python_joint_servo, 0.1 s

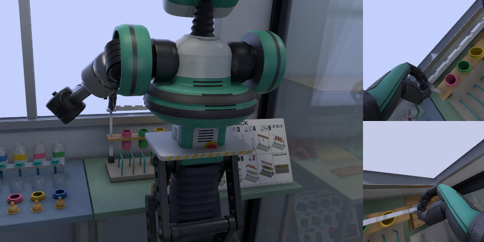R joints 50 17 -49 84 9 -101 76, 570 -126 291, 0 0 -100, 77 -64 0, 20, tips 14 29 124, 24 63 125, 6 64 125, -10 40 60, -21 40 55. L joints 41 34 -37 93 39 -73 18, 569 172 289, -1 1 -100, -96 27 1, 19, tips 19 -30 124, 23 -64 125, 6 -65 124, -9 -40 59, -21 -40 53. Torso joints 441. Base. Camera -945 391 724, 89 -33 -31, -32 -94 6
right.servo_j([0.873, 0.299, -0.856, 1.468, 0.165, -1.759, 1.329])
right.gripper.move(0.020)
right.move_thumb(0.014, 0.029, 0.124)
right.move_index(0.024, 0.063, 0.125)
right.move_middle(0.006, 0.064, 0.125)
right.move_ring(-0.010, 0.040, 0.060)
right.move_little(-0.021, 0.040, 0.055)
left.servo_j([0.723, 0.595, -0.649, 1.615, 0.682, -1.267, 0.311])
left.gripper.move(0.019)
left.move_thumb(0.019, -0.030, 0.124)
left.move_index(0.023, -0.064, 0.125)
left.move_middle(0.006, -0.065, 0.124)
left.move_ring(-0.009, -0.040, 0.059)
left.move_little(-0.021, -0.040, 0.053)
torso.move(0.441)
base.move(0.000, 0.000, 0.000)

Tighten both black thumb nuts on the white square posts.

right.servo_j([0.898, 0.221, -0.846, 1.377, 0.098, -1.867, 1.465])
right.gripper.move(0.005)
right.move_thumb(0.016, 0.038, 0.122)
right.move_index(0.023, 0.059, 0.124)
right.move_middle(0.006, 0.059, 0.123)
right.move_ring(-0.010, 0.041, 0.057)
right.move_little(-0.021, 0.040, 0.053)
left.servo_j([0.741, 0.616, -0.635, 1.565, 0.862, -1.217, 0.060])
left.gripper.move(0.005)
left.move_thumb(0.016, -0.046, 0.119)
left.move_index(0.022, -0.056, 0.123)
left.move_middle(0.006, -0.059, 0.123)
left.move_ring(-0.010, -0.041, 0.057)
left.move_little(-0.021, -0.041, 0.051)
